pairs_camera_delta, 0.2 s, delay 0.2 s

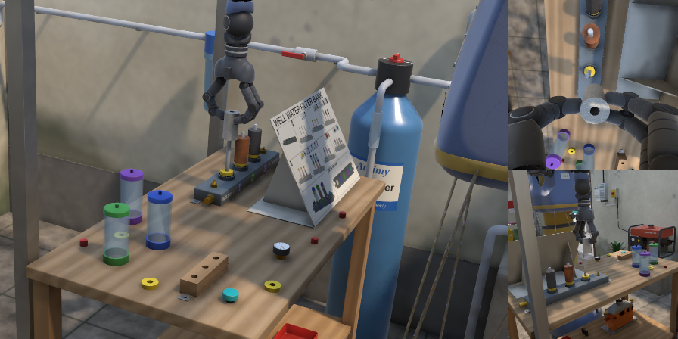R -64 -132 2006, -9 93 35, 91 21 -34, 30, tips 0 -27 158, 15 26 160, -15 25 160. Base. Camera 798, 8 -93 -35

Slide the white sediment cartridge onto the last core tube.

position x=-1 y=-8 z=+36 rotation rx=+0.3 ry=+0.0 rz=+0.0 grip=-15 thumb thumb_x=+0 thumb_y=+7 thumb_z=-3 index index_x=+0 index_y=-8 index_z=-3 middle middle_x=+0 middle_y=-7 middle_z=-2 | base forward=+0 left=+0 turn_left=+0.0
